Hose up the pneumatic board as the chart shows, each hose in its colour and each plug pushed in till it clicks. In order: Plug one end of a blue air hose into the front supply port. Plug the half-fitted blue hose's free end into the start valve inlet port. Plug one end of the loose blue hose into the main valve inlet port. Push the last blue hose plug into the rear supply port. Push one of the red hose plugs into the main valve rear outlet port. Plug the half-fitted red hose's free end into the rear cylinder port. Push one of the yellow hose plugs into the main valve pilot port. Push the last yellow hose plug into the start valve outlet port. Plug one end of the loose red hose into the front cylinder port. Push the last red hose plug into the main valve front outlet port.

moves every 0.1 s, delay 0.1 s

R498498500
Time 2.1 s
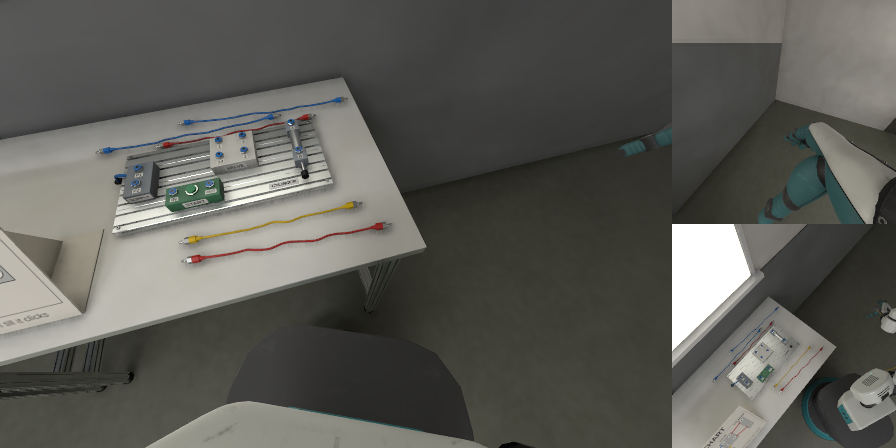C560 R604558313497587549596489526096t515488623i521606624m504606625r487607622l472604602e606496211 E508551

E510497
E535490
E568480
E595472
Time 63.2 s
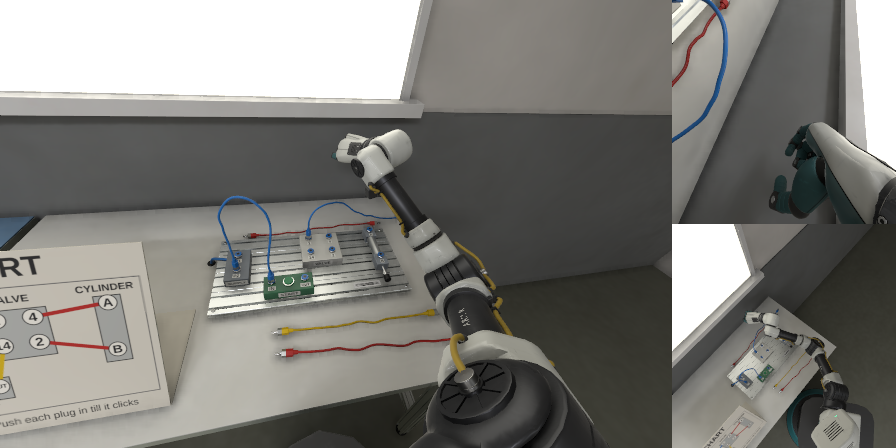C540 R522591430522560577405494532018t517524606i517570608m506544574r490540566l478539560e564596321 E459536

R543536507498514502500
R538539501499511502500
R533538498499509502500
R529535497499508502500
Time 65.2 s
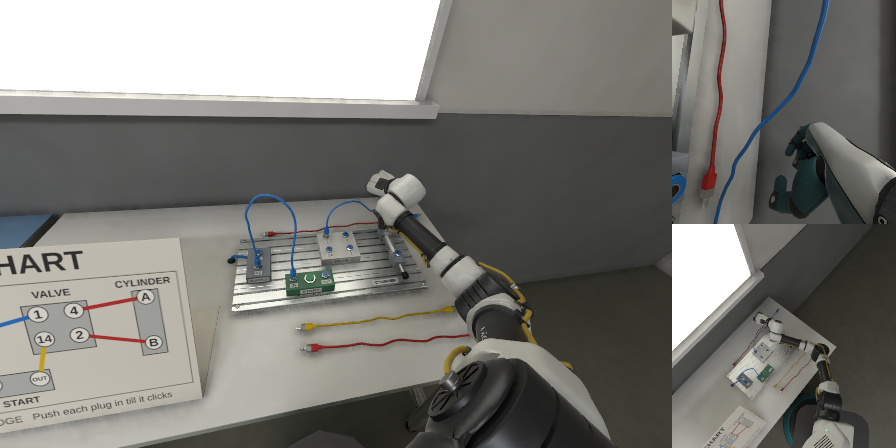C540 R550618431541565564420491560018t517524606i517570608m506544574r490540566l478539560e580598313 E459536

hold
hold
hold
hold
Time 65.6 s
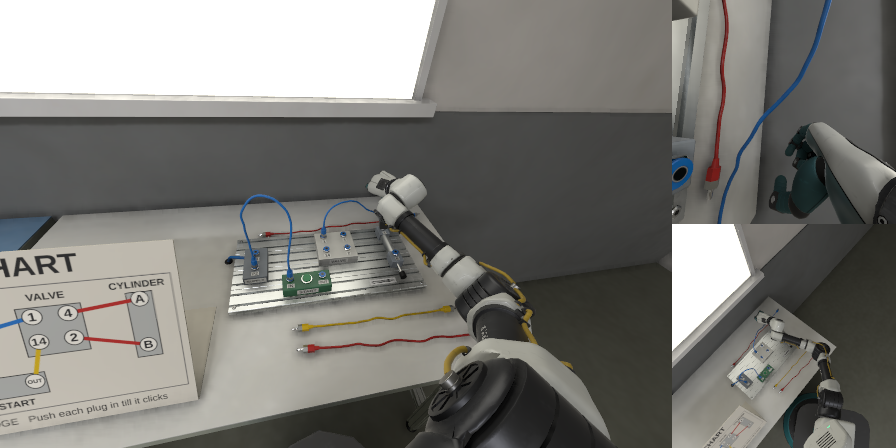C541 R549620431540566563421490560018t517524606i517570608m506544574r490540566l478539560e576598312 E459536

hold
R501499499
hold
hold
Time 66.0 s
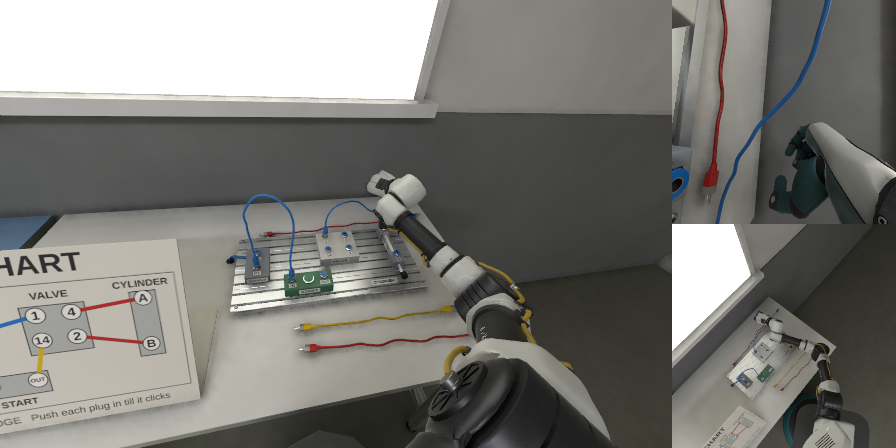C540 R549620431540566564421490560018t517524606i517570608m506544574r490540566l478539560e577598313 E459536

hold
R508496498499504500500
R519496499497509501500
R530497500496512501500
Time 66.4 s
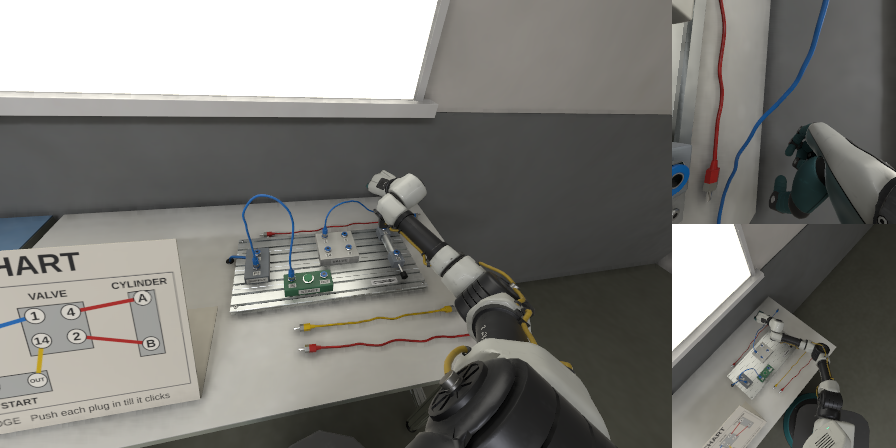C540 R551619431542567561423491563018t517524606i517570608m506544574r490540566l478539560e577598313 E459536

R535500500495514501500
R537503500495515501500
R536505500495515501500
R534507500496515501500
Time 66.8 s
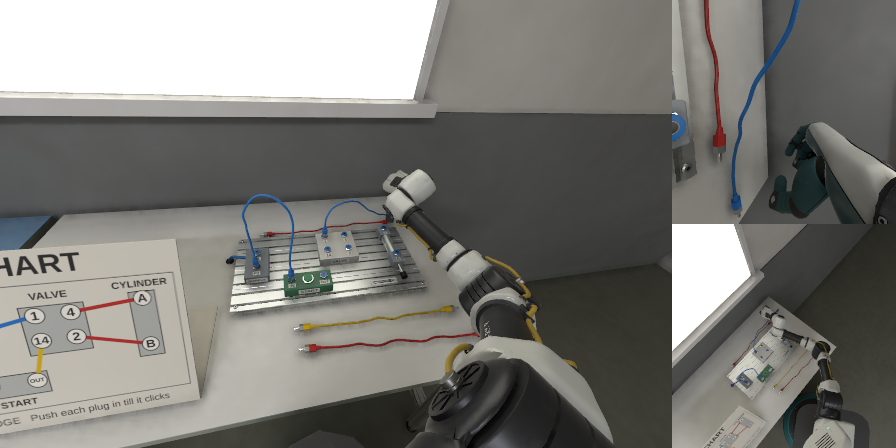C540 R566621431551572547436494577018t517524606i517570608m506544574r490540566l478539560e578595314 E459536

R531509500496513501500
R528511499496511501500
R525511499497509501500
R519513499498508500500
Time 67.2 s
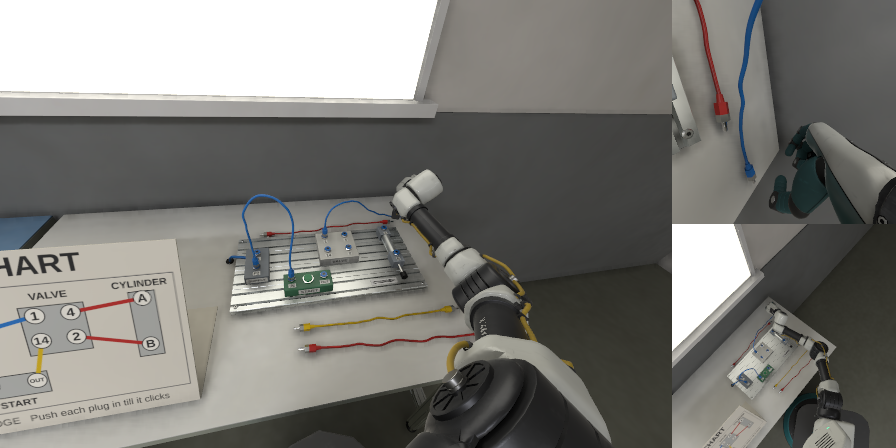C540 R578626431557575534451498587018t517524606i517570608m506544574r490540566l478539560e576595315 E459536

R513514498499506500500
R506513498499504500500
R502511498
R500506499
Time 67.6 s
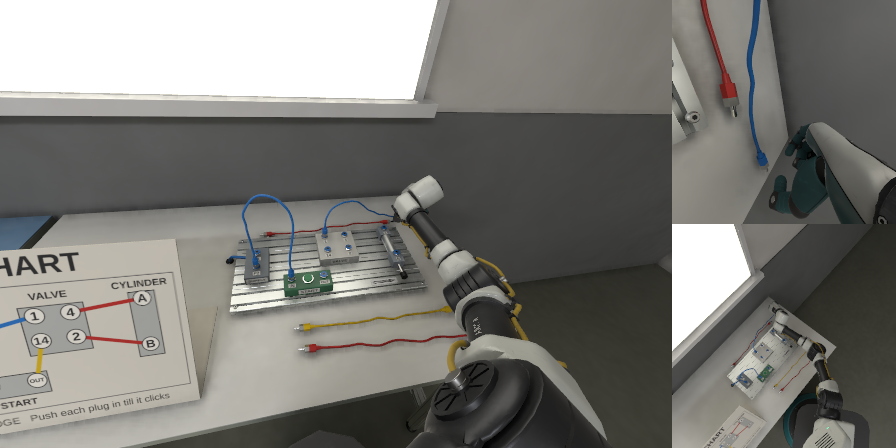C540 R583632431559576528458500591018t517524606i517570608m506544574r490540566l478539560e572597316 E459536

hold
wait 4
R500497497
hold
hold
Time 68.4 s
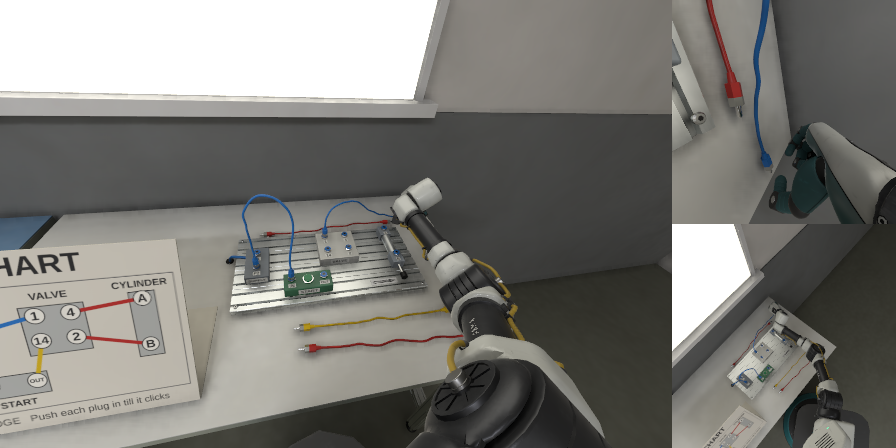C540 R583633431559576528457500591018t517524606i517570608m506544574r490540566l478539560e571598317 E459536

hold
R500504498t501505500i501495500
R500509498t501506499i501494498m500500499l501501499
R500512499t500504500i500496500m500500501l501500500
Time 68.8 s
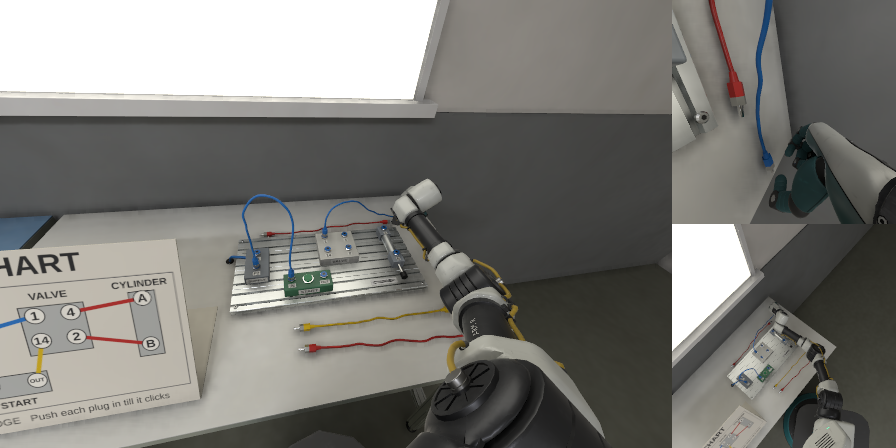C540 R583635431559576527458500591014t517526606i518568608m506544574r490540566l478539560e571598316 E459536

R500510499t500506498i501494497m500500499r500500499l501500499
R499509498t500500501i500500501m500500501r500500501l500500501
R500506498t500503498i501494498m500500499r500500499l500500499
R500505498t500497501i499503502m500500501r500500501l500500501
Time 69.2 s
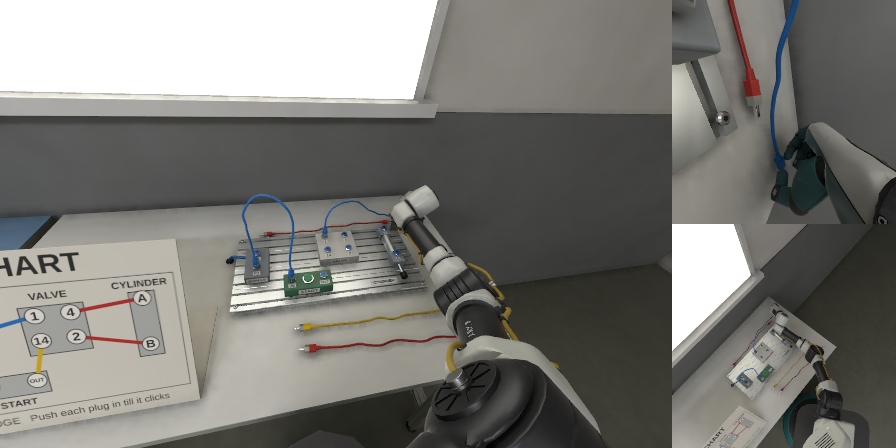C540 R583640431559576528458500591007t517531606i518563607m506544574r490540566l479539560e569600316 E459536

R500503498
R499501498i499504501
hold
R500498498l500500499
